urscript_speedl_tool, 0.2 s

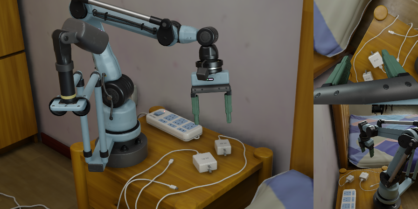R 120 620 1204, 4 97 -25, -99 6 9, 72. Camera 1284, -2 43 90, 100 4 0

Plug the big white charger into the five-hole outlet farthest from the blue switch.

speedl(in_tool([-0.154, 0.047, 0.132, 0.16, 0.45, -0.69]), a=5)
rq_move(60)
